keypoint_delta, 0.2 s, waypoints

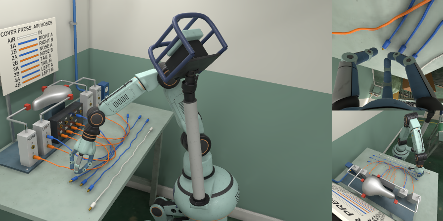R -299 861 1088, -26 93 -27, 80 5 -59, 18, tips 0 -34 146, 7 4 147, -8 4 146. Base. Camera 919, 4 44 90, 100 -10 0

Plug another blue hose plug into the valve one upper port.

R501522499t500500500i499500500m500500500 B500500500
